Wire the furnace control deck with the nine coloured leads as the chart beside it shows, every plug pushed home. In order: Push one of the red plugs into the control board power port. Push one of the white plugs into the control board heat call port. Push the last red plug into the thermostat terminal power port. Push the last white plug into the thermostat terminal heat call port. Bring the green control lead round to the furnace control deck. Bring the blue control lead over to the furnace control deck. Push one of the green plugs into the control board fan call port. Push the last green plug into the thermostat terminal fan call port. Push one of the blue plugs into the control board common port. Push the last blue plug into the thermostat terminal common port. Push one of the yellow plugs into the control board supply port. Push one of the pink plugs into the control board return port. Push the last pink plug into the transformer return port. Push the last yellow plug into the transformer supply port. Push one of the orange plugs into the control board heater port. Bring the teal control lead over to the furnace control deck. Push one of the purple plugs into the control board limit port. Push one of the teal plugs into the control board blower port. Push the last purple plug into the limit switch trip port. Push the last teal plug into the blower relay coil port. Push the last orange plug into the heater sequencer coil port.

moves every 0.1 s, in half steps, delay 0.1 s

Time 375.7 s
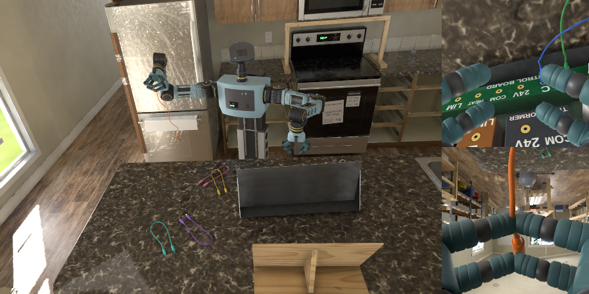C532 R389660668488558419599500486000t519496608i519505608m481504605r481494605e394695747 L572726587500600501597501474035t519526610i519474610m481474611r481525610e615689650

B514453487
B511462489
B508473492
B504486496
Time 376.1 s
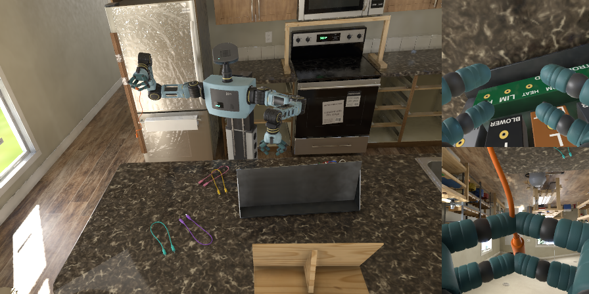C532 R366660676486558420598500482000t519496608i519505608m481504605r481494605e373695755 L545725588500600501596500471035t519526610i519474610m481474611r481525610e590690649

hold
hold
hold
hold
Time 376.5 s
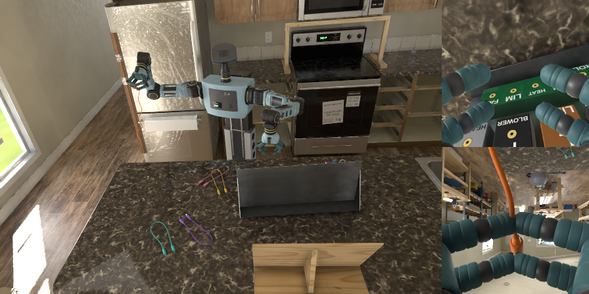C532 R366659676485558420598500482000t519496608i519505608m481504605r481494605e369695756 L545726588499600501596501470035t519526610i519474610m481474611r481525610e586690649

hold
hold
hold
hold
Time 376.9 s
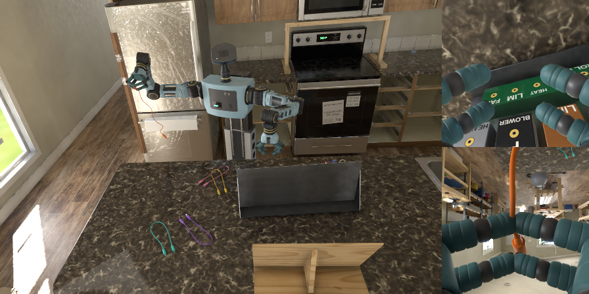C532 R364660676485558420598500482000t519496608i519505608m481504605r481494605e370695757 L543726588500600501595501470035t519526610i519474610m481474611r481525610e586689649

hold
hold
hold
hold
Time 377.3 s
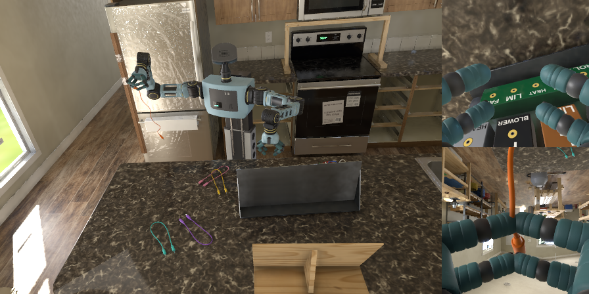C532 R365660676485558420598500482000t519496608i519505608m481504605r481494605e370695757 L544726588500600501596501470035t519526610i519474610m481474611r481525610e586690649

hold
hold
hold
hold
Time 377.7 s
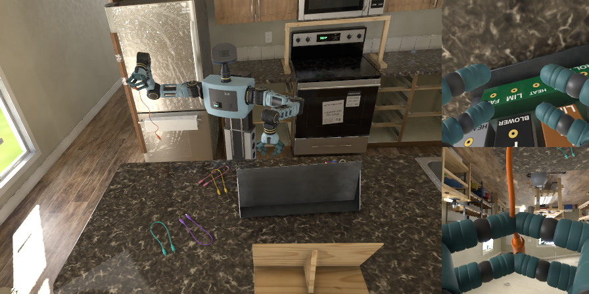C532 R365660676485558420598500482000t519496608i519505608m481504605r481494605e370695757 L544726588500600501596501470035t519526610i519474610m481474611r481525610e586690649

hold
hold
hold
hold
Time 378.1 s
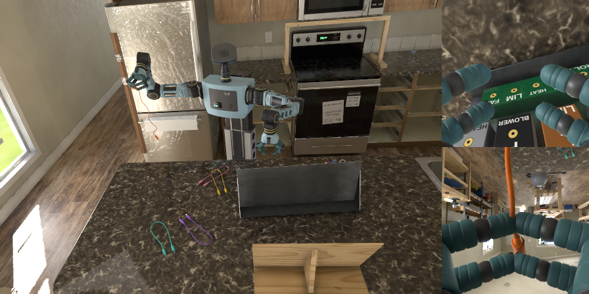C532 R365660676485558420598500482000t519496608i519505608m481504605r481494605e370695757 L544726588500600501596501470035t519526610i519474610m481474611r481525610e586690649

hold
hold
hold
hold
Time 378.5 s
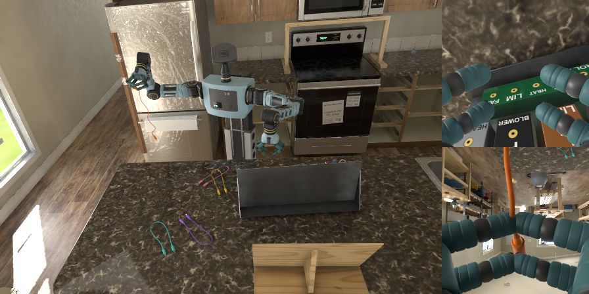C532 R365660676485558420598500482000t519496608i519505608m481504605r481494605e370695757 L544726588500600501596501470035t519526610i519474610m481474611r481525610e586690649

hold
hold
hold
hold
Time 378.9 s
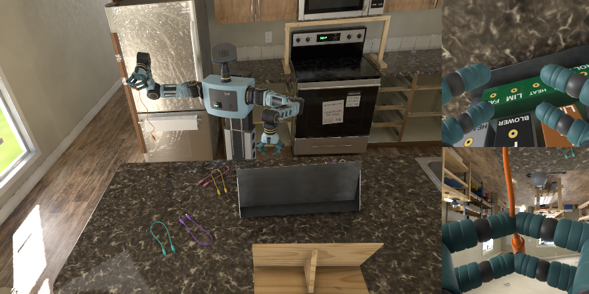C532 R365660676485558420598500482000t519496608i519505608m481504605r481494605e370695757 L544726588500600501596501470035t519526610i519474610m481474611r481525610e586690649

hold
hold
hold
hold
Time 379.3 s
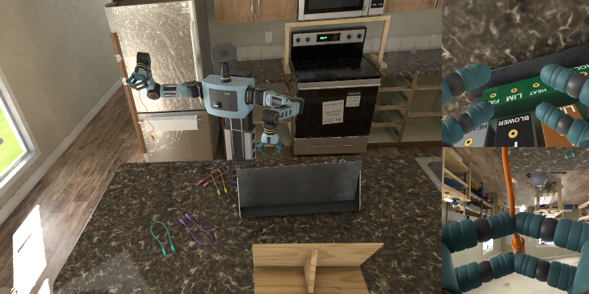C532 R365660676485558420598500482000t519496608i519505608m481504605r481494605e370695757 L544726588500600501596501470035t519526610i519474610m481474611r481525610e586690649

hold
hold
hold
hold
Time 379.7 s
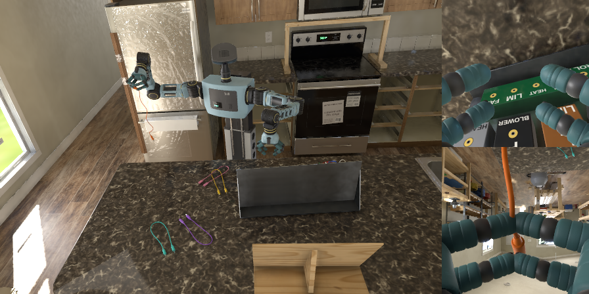C532 R365660676485558420598500482000t519496608i519505608m481504605r481494605e370695757 L544726588500600501596501470035t519526610i519474610m481474611r481525610e586690649

hold
hold
hold
hold
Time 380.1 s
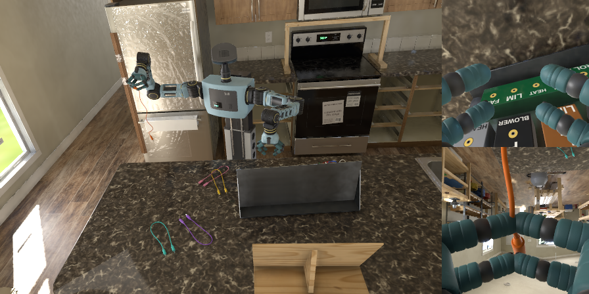C532 R365660676485558420598500482000t519496608i519505608m481504605r481494605e370695757 L544726588500600501596501470035t519526610i519474610m481474611r481525610e586690649

hold
hold
hold
hold
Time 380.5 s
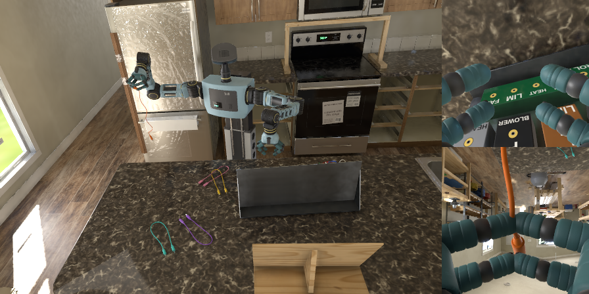C532 R365660676485558420598500482000t519496608i519505608m481504605r481494605e370695757 L544726588500600501596501470035t519526610i519474610m481474611r481525610e586690649

hold
hold
hold
hold
L488508504500496500500
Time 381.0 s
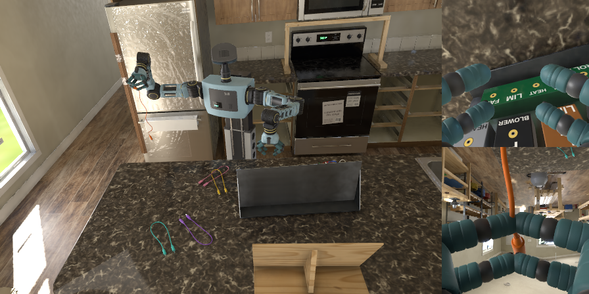C532 R365660676485558420598500482000t519496608i519505608m481504605r481494605e370695757 L544726588500600501596501470035t519526610i519474610m481474611r481525610e586690649

L470518503500492500500
L442536505500486500500
L416552506500478500500
L392566508500472500500
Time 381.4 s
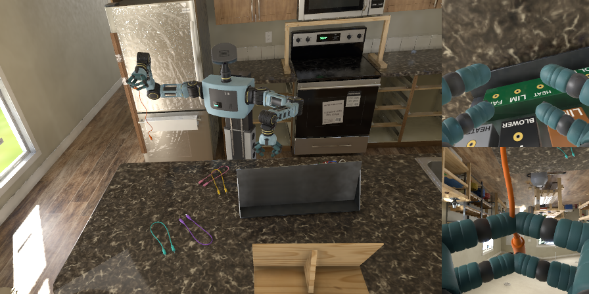C532 R365660676485558420598500482000t519496608i519505608m481504605r481494605e370695757 L540728588500600501597501474035t519526610i519474610m481474611r481525610e584690647

L376576507502468500500
L366582509502466500500
L362584509500466500500e413520460
L362584509500464502500e401520460
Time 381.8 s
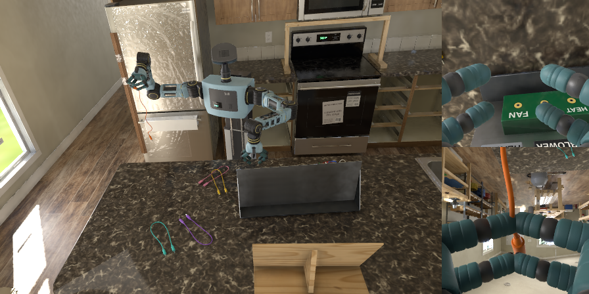C532 R365660676485558420598500482000t519496608i519505608m481504605r481494605e370695757 L521740588501600503599500490035t519526610i519474610m481474611r481525610e575693641

L362586509500464502500
L364588507500466502500m500500499
L370590507500468502500
L388592506500472502500
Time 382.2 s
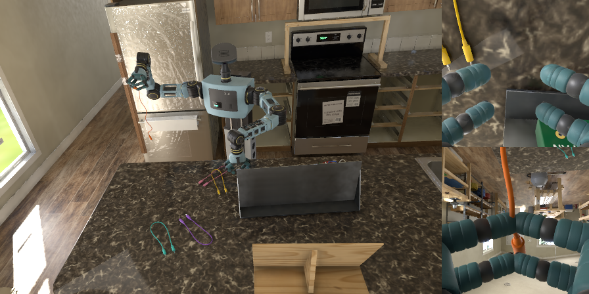C532 R365660676485558420598500482000t519496608i519505608m481504605r481494605e370695757 L499753589500600504600499510035t519526610i519474610m481474611r481525610e559697636

L412590506498476502500
L444578505
L470562503498492502500
L488540502
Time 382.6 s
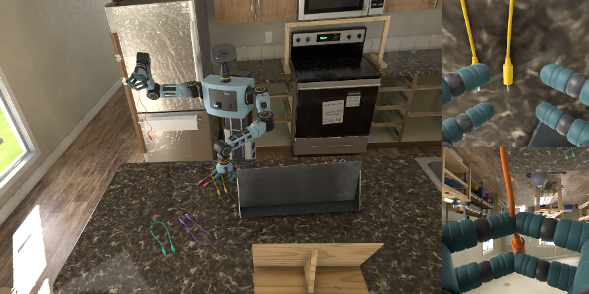C532 R364660676485558420598500482000t519496608i519505608m481504605r481494605e370695757 L483768590500600504597499523035t519526610i519474610m481474610r481525610e544703635

hold
hold
hold
hold
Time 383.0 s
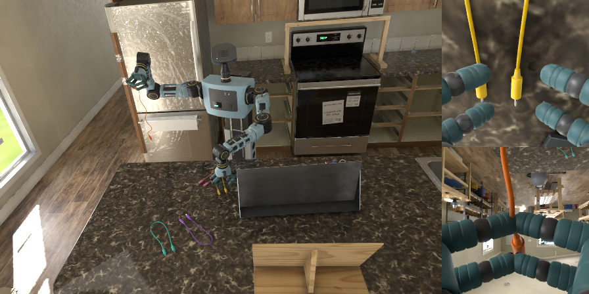C532 R365660676485558420598500482000t519496608i519505608m481504605r481494605e370695757 L481773590499600504597500524035t519526610i519474610m481474610r481525610e541706635

hold
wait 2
L506498502
hold
hold
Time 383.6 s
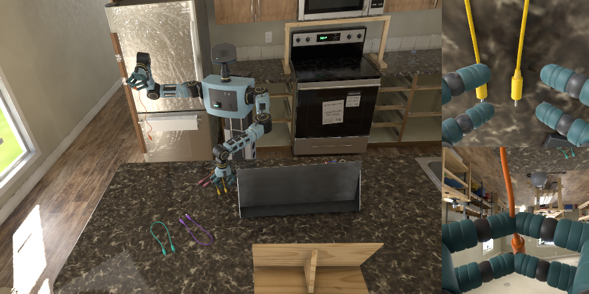C532 R365660676485558420598500482000t519496608i519505608m481504605r481494605e370695757 L481773590499600503597500524035t519526610i519474610m481474610r481525610e542706635

hold
hold
L504520502500502500500t500496499i500504499m500504499r500496499
L504540504500504500500
L504554504r500496499e486520504
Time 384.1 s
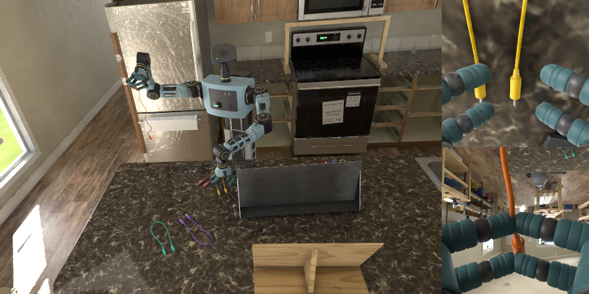C532 R365660676485558420598500482000t519496608i519505608m481504605r481494605e370695757 L482773590499600503597500524034t519525610i519475610m481475610r481525610e542706635

L504554504498504500500t500495500i500505500m500505500r500495500e488518504
L504544504498504500500t500495500i500505500m500505500r500495500
L504534504t500495500i500505500m500505500r500495500
Lt500495500i500505500m500505500r500495500
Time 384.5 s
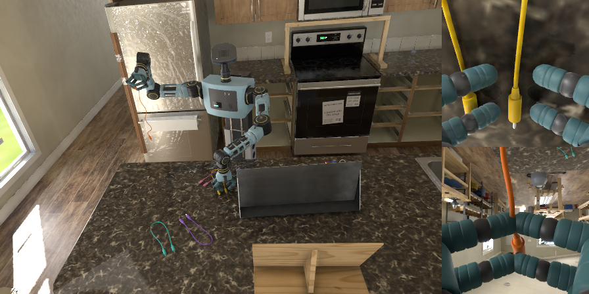C532 R365660676485558420598500482000t519496608i519505608m481504605r481494605e370695757 L482782590500600503598500522023t519519609i519480609m481480609r481520609e540709636

L504514502t500495500i500505500m500504501r500496501
Lt500495500i500505500m500504501r500496501
Lt500495500i500504500m500504501r500496501
Lt500496501i500504501m500503502r500497502
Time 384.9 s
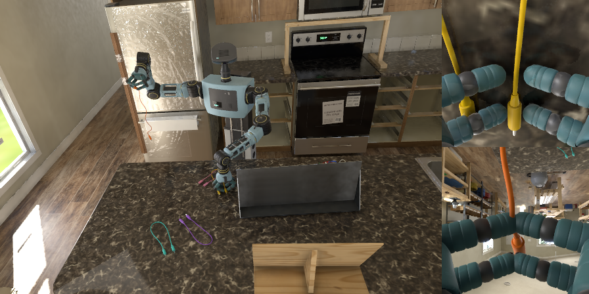C532 R365660677485558420598500482000t519496608i519505608m481504605r481494605e370695757 L482783591499600502598500521011t519513608i519486608m481486607r481514607e540709636

Lt500496501i500504501m500498502r500502502
Lt500496501i500504501
Lt500496501i500504501
Lt500496501i500504501
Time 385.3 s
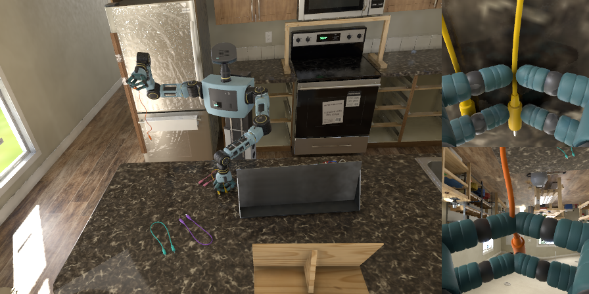C532 R365660677485558420598500482000t519496608i519505608m481504605r481494605e370695757 L482783591499600502598500521001t519508608i519491608m481488607r481512607e540709636

Lt500500501i500500501m500499501r500501501
Lt500495496i500508494m500508496r500492496
Lt500490491i500516486m500516488r500484488
Lt500487488i500520481m500520483r500480483
Li500518483m500518485r500482485
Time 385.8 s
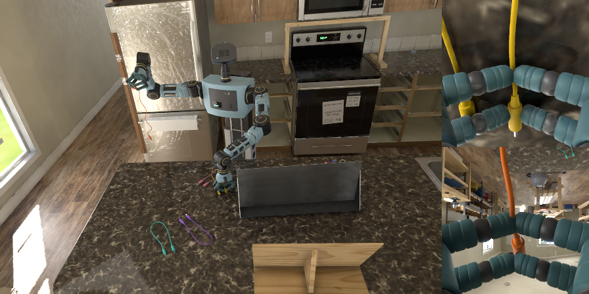C532 R365660677485558420598500482000t519496608i519505608m481504605r481494605e370695757 L482783591499600503598500521000t519505607i519493607m481489606r481511606e540710636

Li500517484m500517486r500483486
Lt500489491
hold
hold
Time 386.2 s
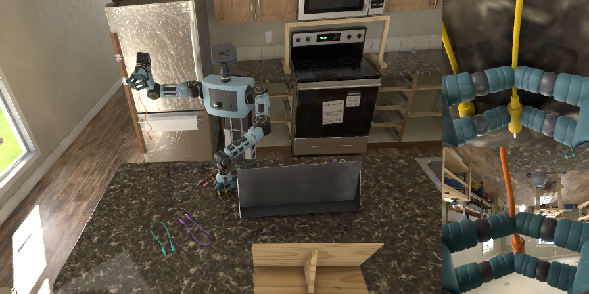C532 R365660677485558420598500482000t519496608i519505608m481504605r481494605e370695757 L482783591499600502598500521000t519504606i519494606m481490605r481510605e540710636

hold
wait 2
L506500502
L512488502
L526468501
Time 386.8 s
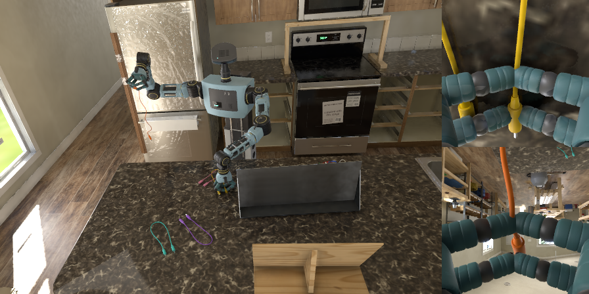C532 R364660677485558420598500482000t519496608i519505608m481504605r481494605e370695757 L482783591500600502598500521000t519504606i519494606m481490605r481510605e540710636

L548446499502500500500r500483486
L576430500504502500500
L606428498506504498500
L630438495506506498500m500518485
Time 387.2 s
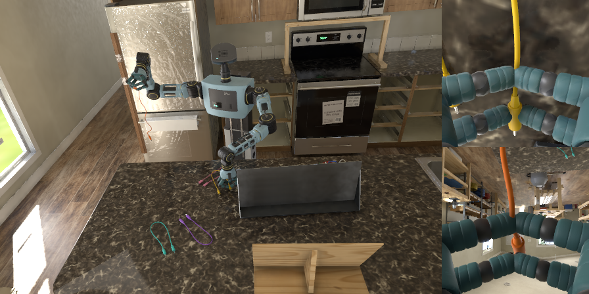C532 R365660676485558420598500482000t519496608i519505608m481504605r481494605e370695757 L490775590500600503598500521000t519504606i519494606m481490606r481510606e548707635

L648450493508508496500e600474516
L660460491510510496500r500482485e600472524
L664464491510510494500r500482484
L666466491510510494500
